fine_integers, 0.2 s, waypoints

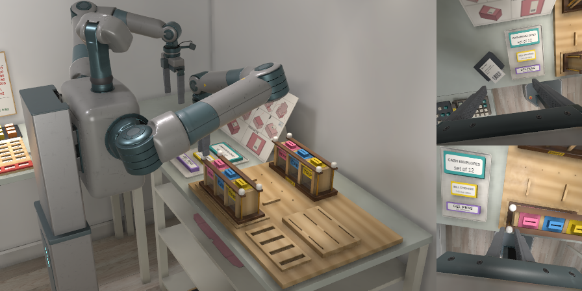R 425 118 170, 0 0 -100, 0 -100 0, 27. L 455 445 269, 0 0 -100, 0 -100 0, 128. Base. Camera -306 -1423 1040, 41 80 -45, 89 -46 -1
42516,11809,17000,31400,75,-13,2741,45529,44520,26870,31399,11,-23,12800,0,0,0

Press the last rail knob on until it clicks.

42502,11810,17024,31431,90,45,2741,45611,44552,26816,31409,13,-9,12800,-3,-50,-1
